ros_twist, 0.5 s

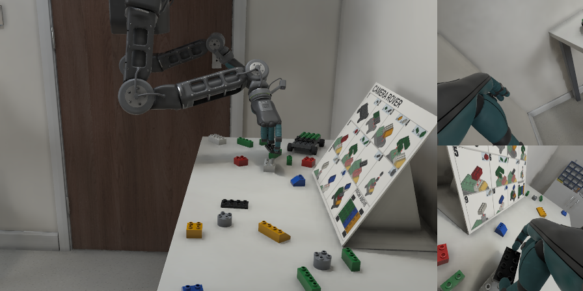R 391 -371 68, 9 1 -100, 10 -99 0, 35, tips 15 13 114, 15 81 114, 6 44 65, -10 42 58. L 361 232 121, 1 0 -100, -100 0 -1, 96, tips 15 12 123, 21 -106 124, 4 -106 125, -13 -107 122. Base. Camera 158 -1616 449, 6 96 -29, 100 -6 1

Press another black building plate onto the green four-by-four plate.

right_twist: {linear: {x: 0.089, y: 0.109, z: 0.006}, angular: {x: 0.04, y: -0.01, z: 0.69}}
right_gripper: {position: 0.019}
right_thumb: {thumb_x: 0.000, thumb_y: 0.000, thumb_z: 0.000}
right_index: {index_x: 0.000, index_y: 0.000, index_z: 0.000}
right_middle: {middle_x: 0.000, middle_y: 0.000, middle_z: 0.000}
right_ring: {ring_x: 0.000, ring_y: 0.000, ring_z: 0.000}
left_twist: {linear: {x: 0.000, y: 0.000, z: 0.000}, angular: {x: 0.00, y: 0.00, z: 0.00}}
left_gripper: {position: 0.096}
left_thumb: {thumb_x: 0.000, thumb_y: 0.000, thumb_z: 0.000}
left_index: {index_x: 0.000, index_y: 0.000, index_z: 0.000}
left_middle: {middle_x: 0.000, middle_y: 0.000, middle_z: 0.000}
left_ring: {ring_x: 0.000, ring_y: 0.000, ring_z: 0.000}
cmd_vel: {linear: {x: 0.000, y: 0.000}, angular: {z: 0.000}}
